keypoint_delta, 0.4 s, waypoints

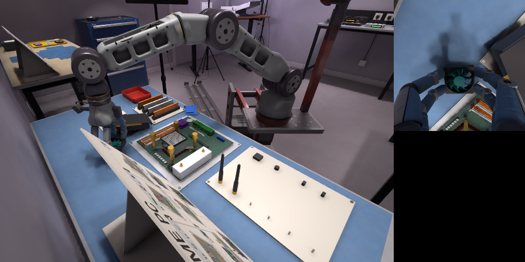R -275 400 490, -1 100 -1, 10 1 99, 52, tips 18 -34 146, 18 34 146, -18 34 146, -18 -34 146. Base. Camera 439, 0 59 81, 100 1 0

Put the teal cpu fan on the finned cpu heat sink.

R552432499521501516483500485t500522494i500468490m500468490r500532490 B500500500
